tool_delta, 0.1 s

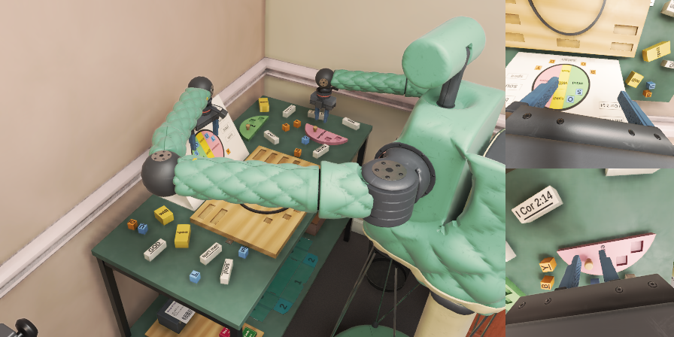R 316 1162 1841, 0 100 0, 82 0 -57, 33. L -180 979 1409, 0 100 0, -62 0 -79, 110. Base. Camera 1236, 0 62 78, 100 0 0

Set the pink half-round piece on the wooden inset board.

R480494500500500504500 L500500500 B500500500
